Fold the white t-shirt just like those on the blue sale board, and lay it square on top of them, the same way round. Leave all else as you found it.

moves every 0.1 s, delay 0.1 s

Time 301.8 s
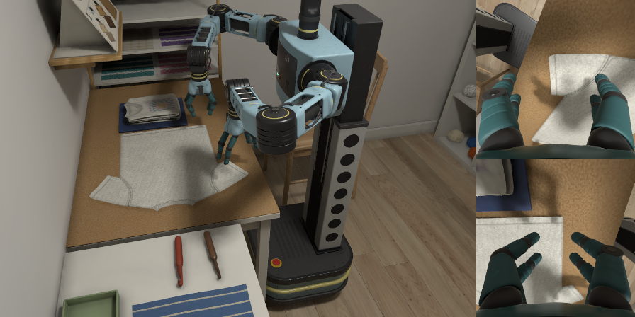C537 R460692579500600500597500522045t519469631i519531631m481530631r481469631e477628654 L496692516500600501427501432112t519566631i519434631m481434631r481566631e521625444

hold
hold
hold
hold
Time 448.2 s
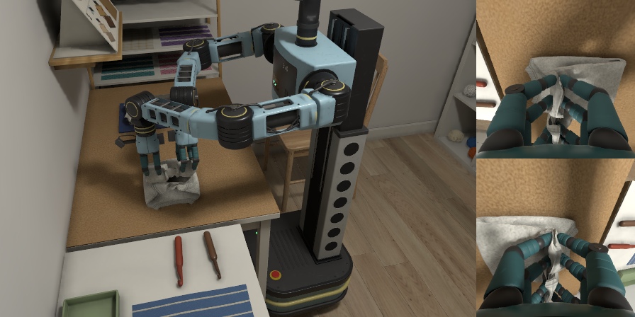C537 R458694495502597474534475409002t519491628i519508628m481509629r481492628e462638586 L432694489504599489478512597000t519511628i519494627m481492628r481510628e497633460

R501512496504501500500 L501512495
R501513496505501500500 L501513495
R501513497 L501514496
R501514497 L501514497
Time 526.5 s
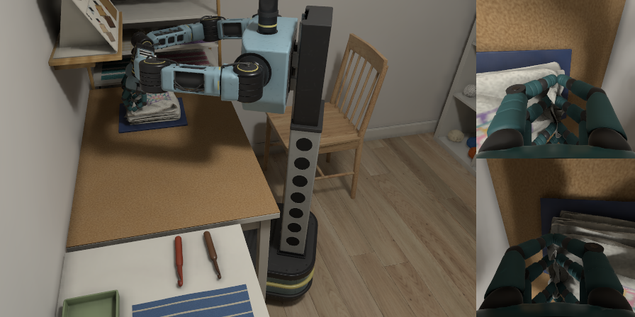C537 R386694616468594491591533526000t518492628i519502626m481507628r481492628e469642661 L393694589467594492408466480000t519509629i519495627m481491630r481504627e437629523

R498497498t501500500i500501501m500496498r500505498 L498497499500500502500t500498500i500503499m500507497r500499500
R498496498499500502500t500492503i500513505m500508502r500493502 L498496499500500503500t500507502i500490503m500494501r500511504
R497497498499500503500t500489503i500517505m500513503r500488503 L497497499500500503500t500511502i500486503m500490501r500516504
R495498498499500504500m500514503r500487503 L495498498499500503500t500512502i500484503m500488501r500517504
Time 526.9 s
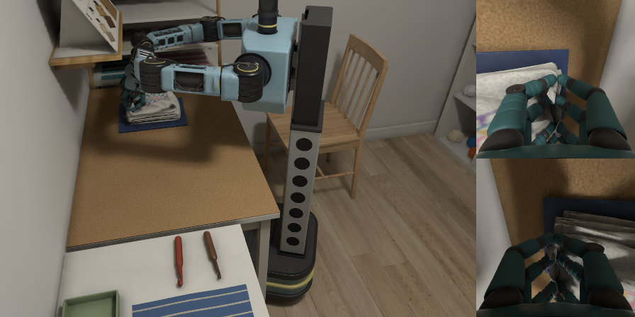C537 R385694615467594491590535526000t519490629i519505628m481509629r481491629e469642661 L392694589466594492409465480001t519510629i519493628m481490630r481507628e437629523

R494499498499500504500t500493501i500510502 L493499497499500504500t500507501i500490502m500492501r500510502
R492499497499500505500t500495500i500506500m500505500r500495500 L492499497499500505500t500504500m500495500
R492499497499500505500t500495500i500506500m500504500r500496500 L491499497499500505500t500504500i500496500m500495500r500504500
R491499497499500505500 L491498497499500505500t500503500r500503500
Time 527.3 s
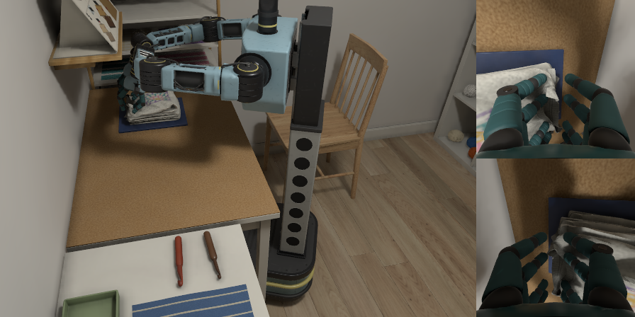C537 R383693615463592489589538526024t519479631i519520631m481521631r481479632e469643661 L390693589462592491410461480026t519521631i519479631m481479631r481521631e437629523

R492499497499500505500 L491498497499500505500m500498500
R492499497499500505500m500501500 L492499497499500504500
R493499498499500504500 L493499497499500504500
R493499498499500504500 L493499498499500504500
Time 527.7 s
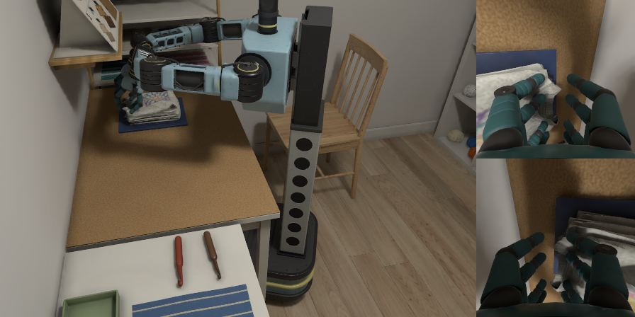C537 R380693614458590488587543525032t519476631i519524631m481524631r481476631e469643661 L387693588458590490412456481032t519524631i519476631m481476631r481524631e437628523

R494499498 L494499498
R494499498499500503500 L494500498500500503500
R495499498499500503500 L495500498500500503500
R496499498499500503500 L496500498500500503500
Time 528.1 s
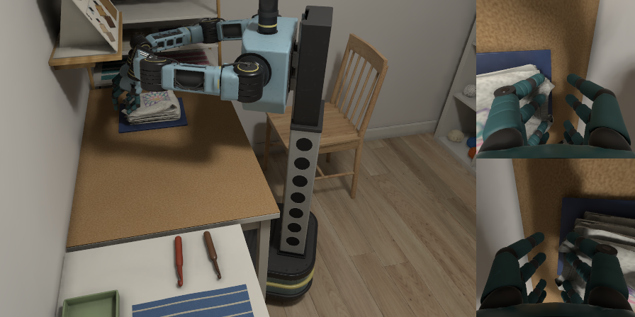C537 R378693613456589487585546525032t519476631i519524631m481524631r481476631e468644660 L384693587455588489414453481032t519524631i519476631m481476631r481524631e437628523

R497499498500500503500 L497499498499500503500
hold
hold
hold
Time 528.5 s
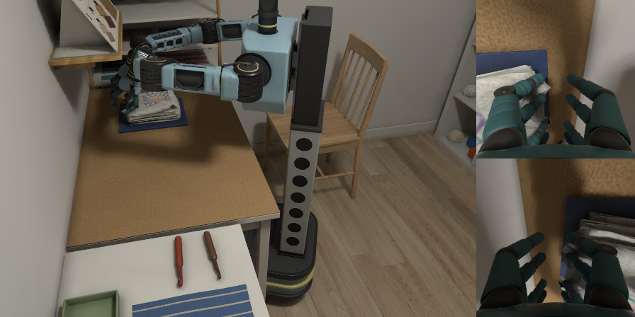C537 R376693613453587487584549524032t519476631i519524631m481524631r481476631e468644660 L383693587452587488415451481032t519524631i519476631m481476631r481524631e437628523

hold
R502497500 L501497499
R502494500 L502494499
R503488500 L503488500
R505483501499501501500t500499500i500501500m500501500r500499500 L505483500501500500500t500501500i500499500m500499500r500501500
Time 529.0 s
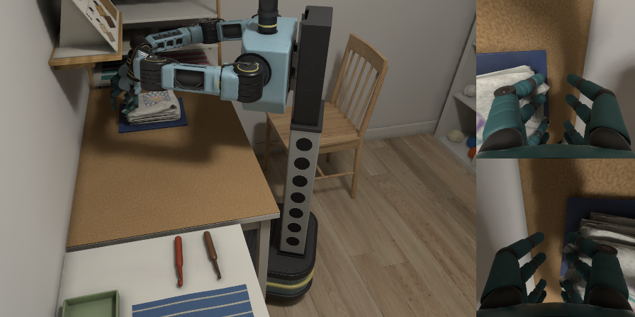C537 R376692613453587487584549524032t519476631i519524631m481524631r481476631e468644660 L383692587452587488415450482032t519524631i519476631m481476631r481524631e437628523

R509479502500501500500 L508479501501500499500
R513478503500501498500t500498500i500502500m500502500r500498500 L512478502501500497500t500502500i500498500m500498500r500502500
R518478504501500494500m500501500 L518478504502500494500
R523480505502500490500t500498500i500502500m500502500r500498500 L523480505503500491500t500502500i500498500m500498500r500502500
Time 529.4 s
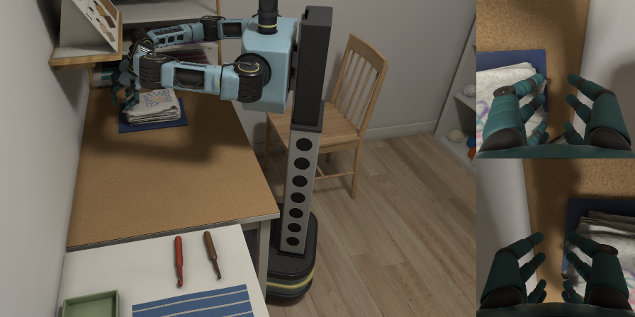C537 R378687613452587487584549524034t519475631i519525631m481525631r481475631e469642662 L385687587453587489415451481034t519525631i519475631m481475631r481525631e437625522

R528484506503500488500 L528484506503500488500
R531488507503500487500t500498500i500502500m500502500r500498500 L531487506503500487500i500498500m500498500r500502500
R533491507503500487500t500499500 L533491507503500487500t500501500
R534494508503500487500t500499500r500498500 L533494507503500488500t500501500i500498500m500498500
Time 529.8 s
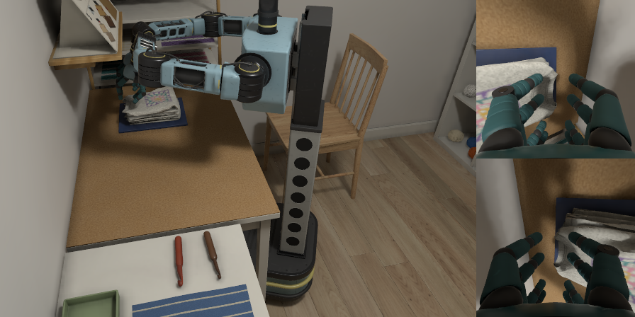C537 R387681616463592490589538524038t519473631i519527631m481527631r481473631e471638666 L394681590464593492409463480038t519527631i519473631m481473631r481527631e437623521

R534496507503500487500i500501500m500501500 L534496507503500488500t500501500
R535497508503500487500t500499500i500501500m500501500 L535497507502500488500t500502500r500501500
R536498507503499487500t500499500i500501500 L536498507502500488500t500501500i500499500m500499500
R537498508503499488500t500498500i500502500m500502500r500499500 L537499508503500488500t500501500i500499500m500499500r500502500
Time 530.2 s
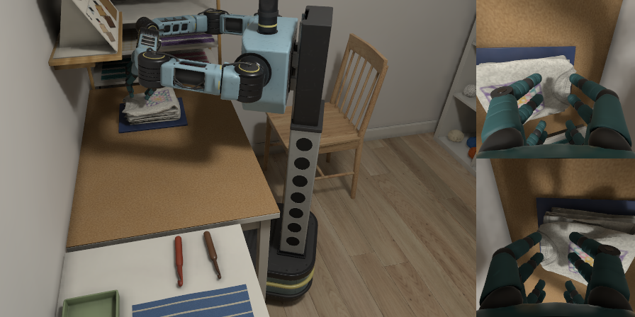C537 R397680618474596492593527525040t519472631i519528631m481528631r481472631e472637668 L403680592474596495406473479040t519528631i519472631m481472631r481528631e437623520

R537499508503500488500t500499500 L537499508503500488500t500501500
R536499508503500488500t500499500r500498500 L535499508503500489500i500499500m500499500
R532499506503500489500 L532498507502500490500i500499500m500499500
R527499505502500491500 L527499505502500491500e500501503
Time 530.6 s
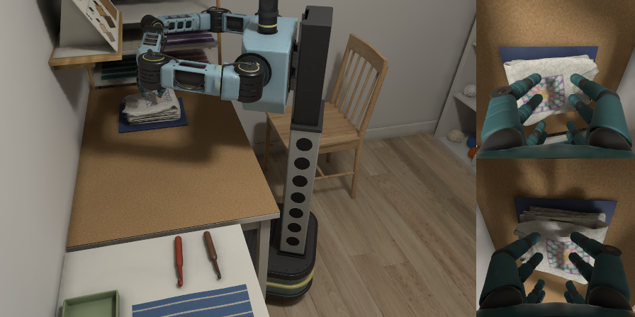C537 R408680621486599495595515526043t519471631i519530631m481530631r481471631e475636671 L414680595486599498403486478042t519529631i519471631m481471631r481529631e437624521

R521500503501500493500 L520499503
R515500503 L514500502501500495500
R509500501501500497500
L505500500
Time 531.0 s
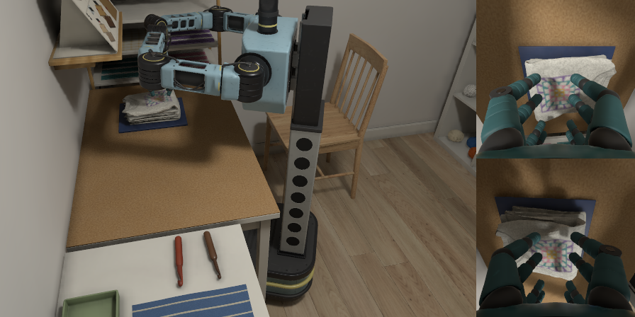C537 R415680623493600497596507526043t519470631i519530631m481530631r481470631e476636674 L422680597493600500403493478043t519530631i519471631m481470631r481530631e437624521

hold
hold
L501499499
hold
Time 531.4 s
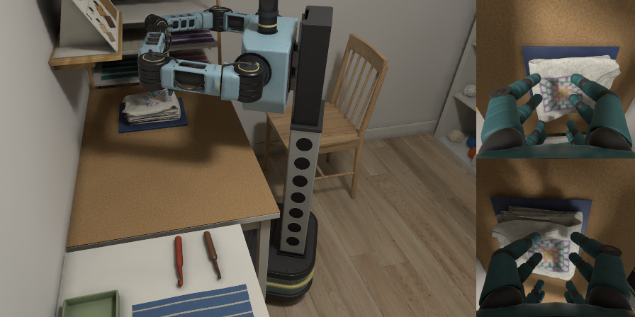C537 R416680623495600498596505526043t519470631i519530631m481530631r481470631e476636674 L423680597495600500403495478043t519530631i519471631m481470631r481530631e437625521

hold
R501500500 L501500499
R501501500 L501502499
R501504500 L501504499
R501505499 L501506500
R502507499500499500500 L502507500
R502507499 L502507500
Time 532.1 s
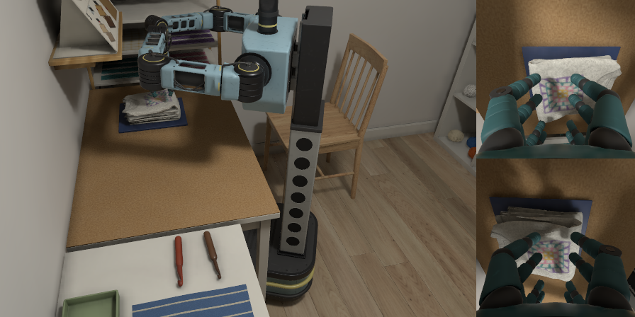C537 R416681623495600498596505526043t519470631i519530631m481530631r481470631e477636674 L423681597495600500403495478043t519530631i519471631m481470631r481530631e437625521

R502507500 L502507499
R502507500 L502507499
R501507500r500501500 L502507499
R501508500 L501508499
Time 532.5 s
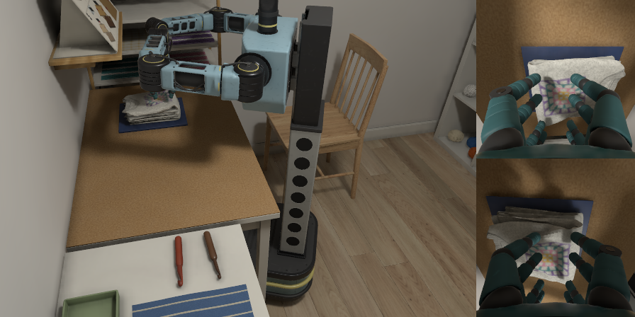C537 R416684623495600498596505527043t519470631i519530631m481530631r481470631e477637674 L423683597495600500403495478043t519530631i519471631m481470631r481530631e437626521

R501507499 L501508500500500501500
R502507499 L501508500
R502507499 L502507500
R502507500 L502507499
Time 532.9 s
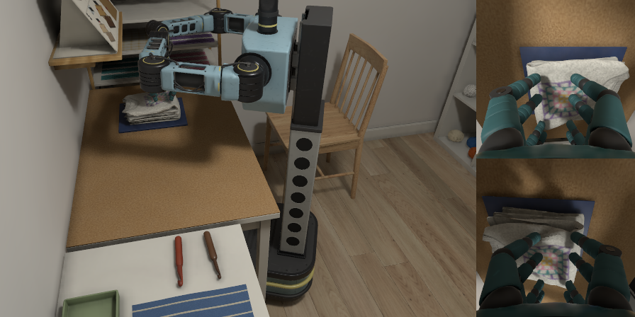C537 R417686623495600497596505527043t519470631i519530631m481530631r481471631e477638674 L423686597495600500403495478043t519530631i519471631m481470631r481530631e437627521

R501507500 L502507499
R501507500 L502508499
R502507500 L502508499
R502508499 L502507500
